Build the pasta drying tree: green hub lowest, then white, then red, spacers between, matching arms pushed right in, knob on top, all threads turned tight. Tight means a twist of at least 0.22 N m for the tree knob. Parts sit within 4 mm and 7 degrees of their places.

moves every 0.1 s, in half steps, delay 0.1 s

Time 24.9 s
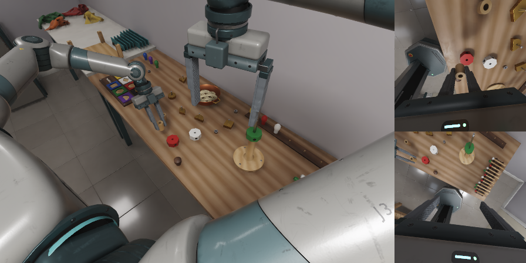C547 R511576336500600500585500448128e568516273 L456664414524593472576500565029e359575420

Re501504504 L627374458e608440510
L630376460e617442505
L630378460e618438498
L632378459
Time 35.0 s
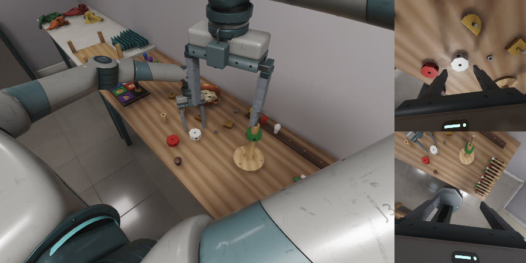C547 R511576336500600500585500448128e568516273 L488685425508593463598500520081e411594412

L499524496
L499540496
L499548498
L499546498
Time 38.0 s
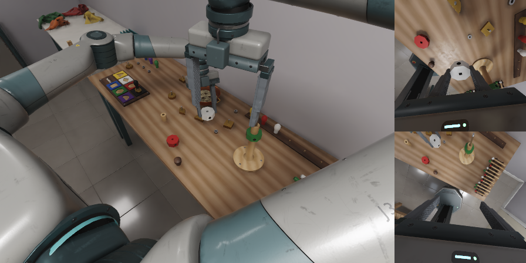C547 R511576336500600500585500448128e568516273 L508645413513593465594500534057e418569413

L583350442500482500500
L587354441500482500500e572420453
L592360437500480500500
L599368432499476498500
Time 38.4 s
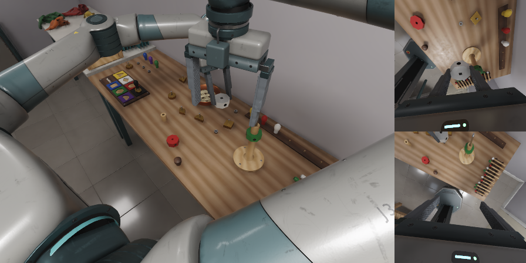C547 R511576336500600500585500448128e568516273 L522621404516593467590500544057e429556406

L607392430499474498500
L608422429499472498500
L603470433500472500500e589488421
L590508442502474499500e576506432
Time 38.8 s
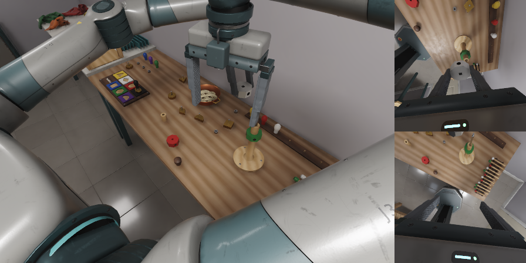C547 R511576336500600500585500448128e568516274 L539605393520593469583501556057e444548395

L560536461501480497500e551518458
L532544478e529528481
L510532492
hold
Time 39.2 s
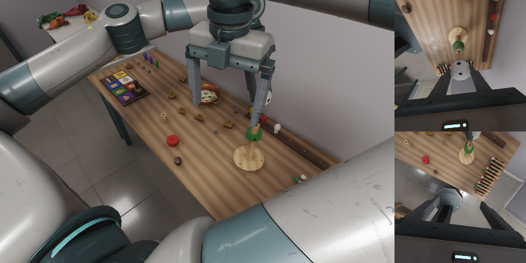C547 R512576336500600500585500448128e568516274 L550610387524593472576500564057e449551390

hold
hold
hold
L497500497
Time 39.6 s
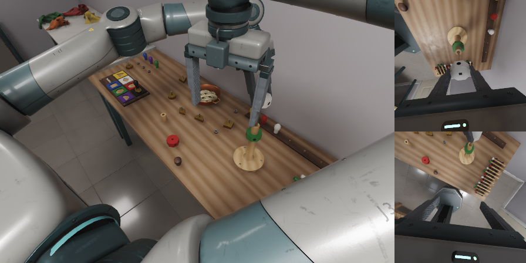C547 R511576336500600500585500448128e568516274 L550611387524593472576500565057e449551390

L496502499
L496506499
L496508499
L495510498
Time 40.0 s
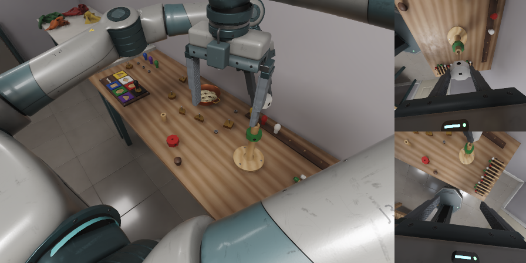C547 R511576336500600500585500448128e568516274 L550613387524593472576500565057e449552391

L495510498
L496510499
L496510499
L496510499
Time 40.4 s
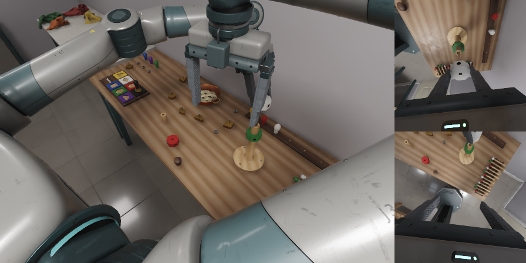C547 R511576336500600500585500448128e568516274 L550614387524593472576500565057e449553391

L496510499
L496510499
L496510499
L495510498
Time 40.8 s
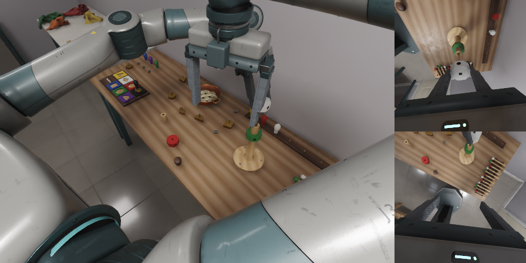C547 R511576336500600500585500448128e568516274 L550616387524593472576500565057e449555391

L495510498
L495508498
hold
hold
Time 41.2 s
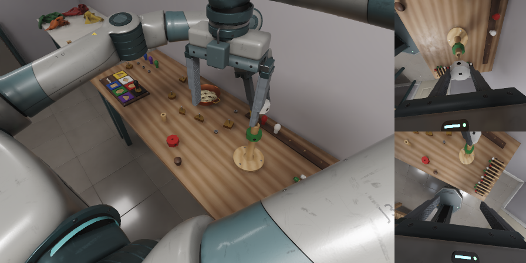C547 R511576336500600500585500448128e568516274 L550618387524593472576500565057e448555392

hold
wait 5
L495516498
L495534498
L495560498
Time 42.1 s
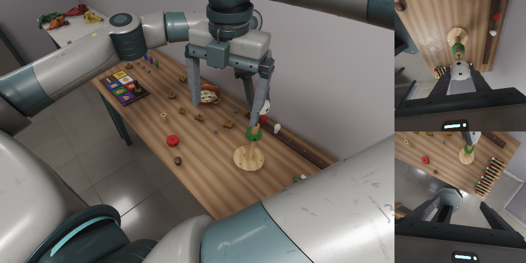C547 R511576336500600500585500448128e568516274 L550620387525593472576500565057e448557392

L493576498
L493582498e511548496
Re501500502 L495578498
L495560498
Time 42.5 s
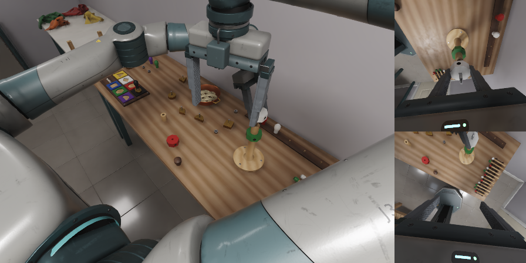C547 R512576336500600500585500448128e568516273 L550632387525593472576499565057e448563393

L495542498
hold
L495510498
hold
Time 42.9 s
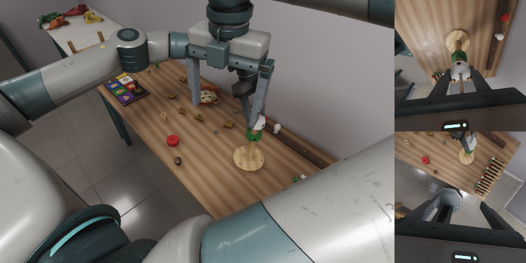C547 R511576336500600500585500448128e568515273 L550639387525593472576500565057e449566393

hold
L495498498500500500514
hold
hold
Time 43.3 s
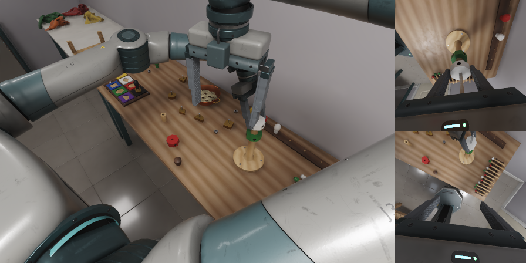C547 R511576336500600500585500448128e568515273 L549639387524593472576500565071e449566393

hold
L494496502
L485490512
L471482525
L447480549
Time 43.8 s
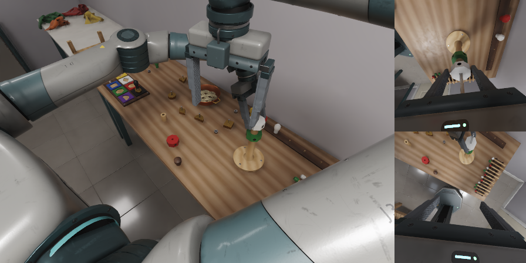C547 R512576336500600500585500448128e568515273 L548638389524593472576500565071e447565394

L420482567
L394496585
L374508592
L363522592
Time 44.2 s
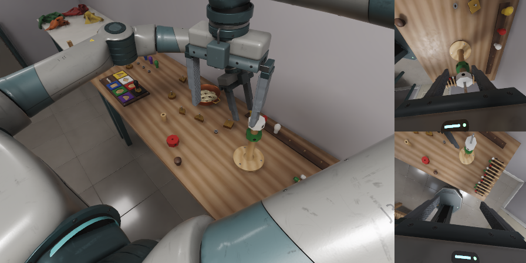C547 R511576336500600500585500448128e568515274 L534637401525593472576499565071e433564405

L359532591499500503496e383516564
L357538588e384516555
L357540588499500503492e385522548
L355542586e381524543
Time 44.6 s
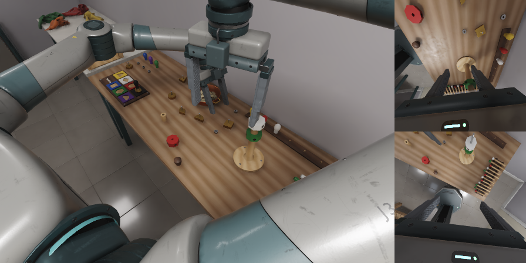C547 R511576336500600500585500448128e568516273 L511643416524593472576500565063e413566415

L357544586500500500494e385526535
L357546586e389528527
L358548585500500500496e395532521
L360554582e401536514
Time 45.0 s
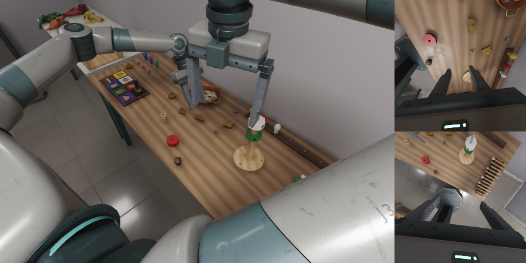C547 R511576336500600500585500448128e568516273 L489650430525593472576500565053e393570420

L360560582e410538509
L362564582e419542506
L365568580e430542502
L369576579e442546498
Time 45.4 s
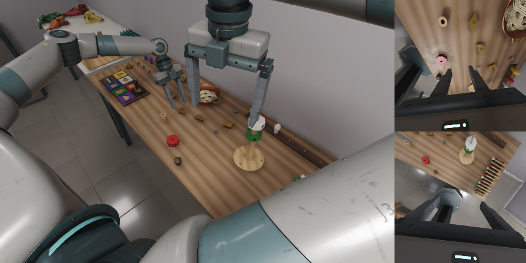C547 R511576336500600500585500448128e568516273 L464662445525593471576500565053e378576422

L376582574
L393590564
L415592548
L445582530
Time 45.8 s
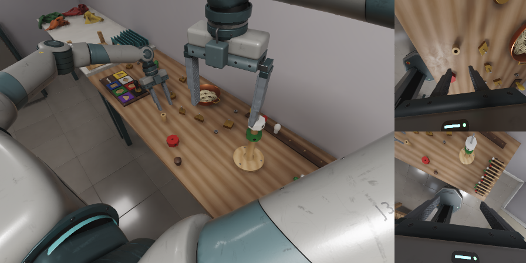C547 R511576336500600500585500448128e568516273 L449675454525592471576500565053e371585421

L471564515
L491538503
L497518499
hold
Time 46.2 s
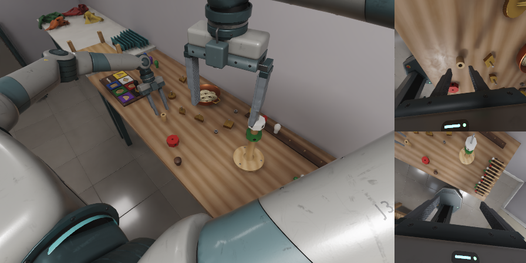C547 R511576336500600500585500448128e568516273 L445683457525593471576500565053e371590420

hold
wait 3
L501496497
L503496497
hold
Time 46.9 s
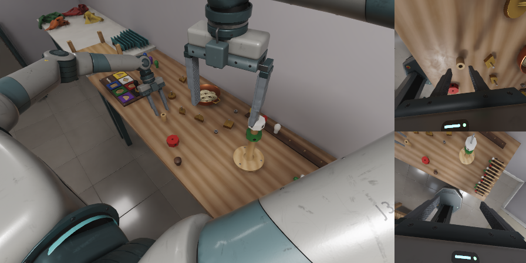C547 R511576336500600500585500448128e568516273 L445683456524593472576500565053e371590420

hold
hold
L501510497
L502526499
L502544499
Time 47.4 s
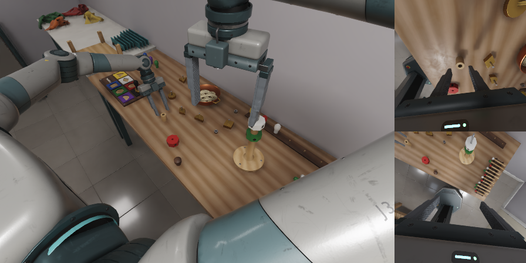C547 R511576336500600500585500448128e568516273 L446685456524593471576500565053e372591419

L502552499
L501548497e531530493
L499538498
L499522496
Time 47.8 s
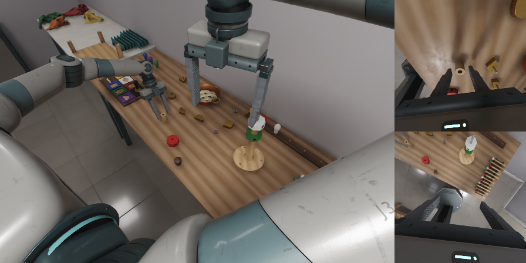C547 R511576336500600500585500448128e568516273 L446692457524593471576500565053e376596418

hold
hold
L499500498500500500460
L499498498500500500460
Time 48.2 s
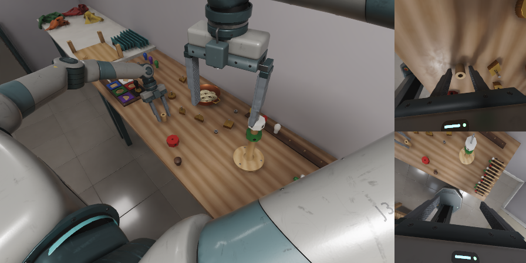C547 R511576336500600500585500448128e568516273 L446694456524593471576500565053e376597418

L499498498500500500460
L499496498500500500490
L499496498500500500490
L499496498500500500490
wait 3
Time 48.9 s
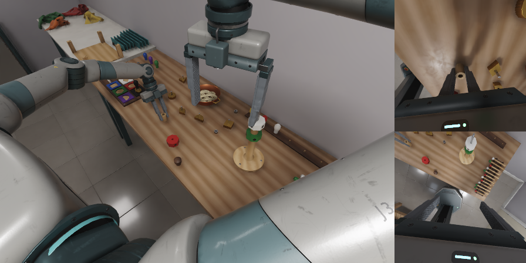C547 R511576336500600500585500448128e568516273 L446694457524593471576500565027e377597418

hold
L501480497
L504460494
L520428484
L540404469
L564384454e503432514
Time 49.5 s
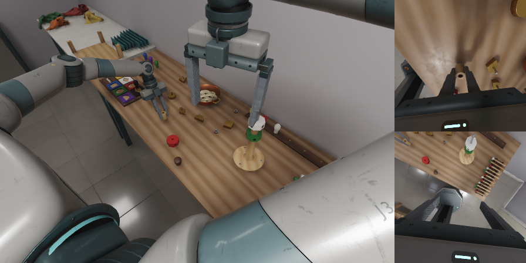C547 R511576336500600500585500448128e568516273 L448688456524593471576500565027e374591419

L581376441e515426512
L593374433e531428510
L600376428e538432505
L603380425e550436503
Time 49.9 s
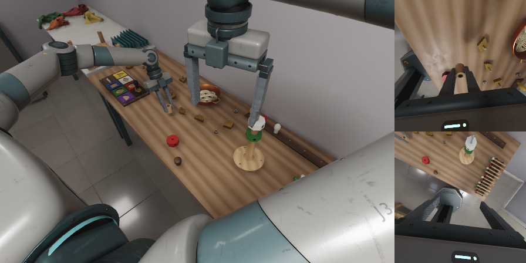C547 R511576336500600500585500448128e568516273 L461668447524593472576500565027e376579421

L604382424
L606382423
L608384423
L608386423e583442489
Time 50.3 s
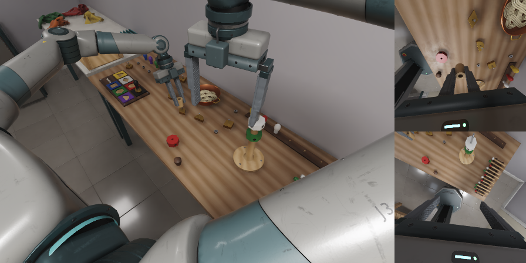C547 R511576336500600500585500448128e568516273 L480647434524593472576500565027e386569421

L609388420e590442485
L609388420e594438479
L611392420e599442473
L614394421e607446466
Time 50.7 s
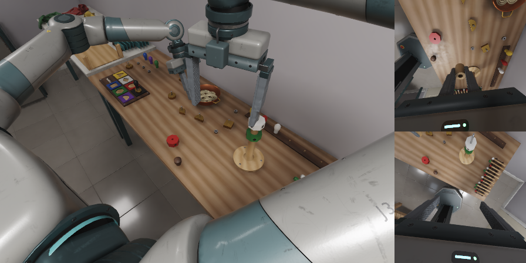C547 R511576336500600500585500448128e568516273 L496632423524593471576500565027e400559419

L614396421e608448459
L615398418
L619400417
L620408414
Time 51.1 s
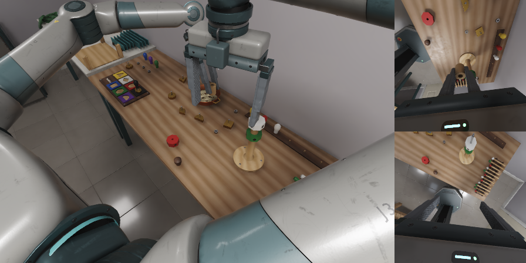C547 R511576336500600500585500448128e568516273 L515615410524593471576501565027e417550411

L624418413e631466421
L624438413e632478412
L620462414e628494407
L606500423e617516413
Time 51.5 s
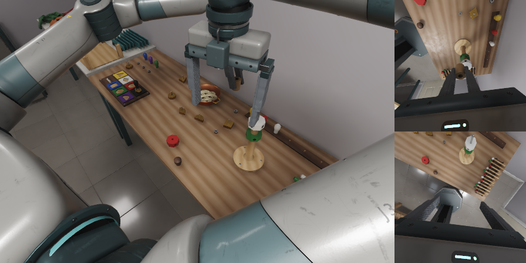C547 R511576336500600500585500448128e568516273 L535603397523593471576501565027e438545398

L590530436e596532423
L559548457
L532548476
L509532490
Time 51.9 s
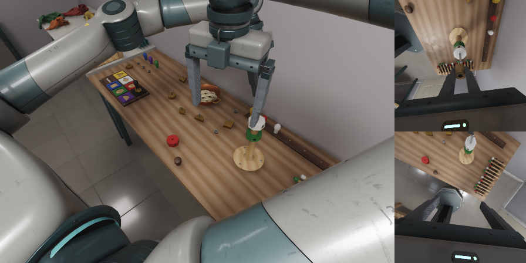C547 R512576336500600500585500448128e568516274 L550608387524593471576501565027e450550389

hold
hold
hold
hold
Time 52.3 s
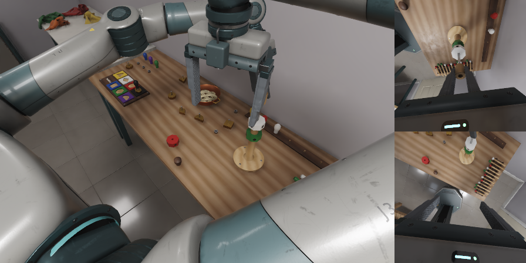C547 R511576336500600500585500448128e568516273 L550611387524593471576500565027e450551389

hold
hold
hold
L492498501
hold
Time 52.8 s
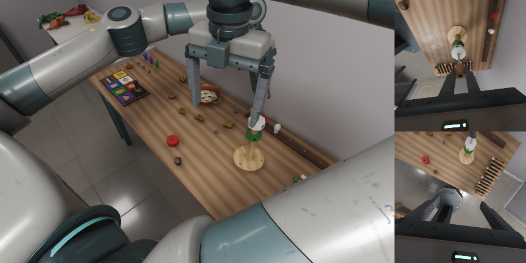C547 R511576336500600500585500448128e568516273 L550611387524593471576500565027e450551389

L492498501
hold
hold
hold
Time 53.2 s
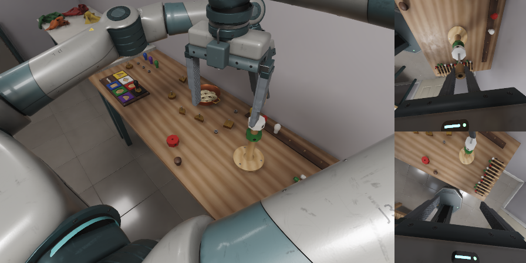C547 R512576336500600500585500448128e568516273 L550611387524593471576500565027e449551390

hold
L497500497
L497504497
L497508497
L495510498
L495512498
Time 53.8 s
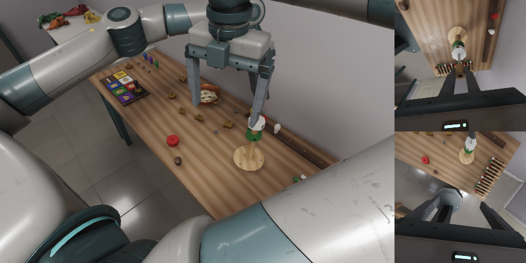C547 R512576336500600500585500448128e568516273 L550612387524593471576500565027e449552390

L495512498
L496514499
L496514499
L496514499
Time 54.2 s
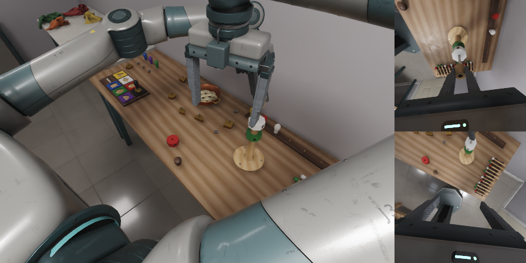C547 R511576336500600500585500448128e568516273 L550615387524593471576500565027e449553391

L496512499
L496512499
L496510499
hold
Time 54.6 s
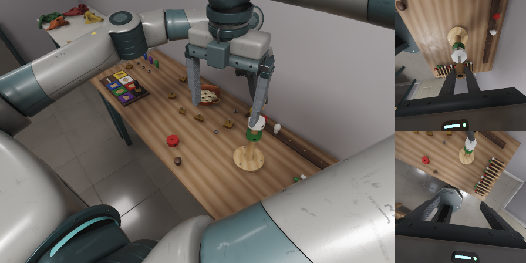C547 R512576336500600500585500448128e568516273 L550617387524593471576500565027e449555391

L495504498
hold
hold
hold
L495516498
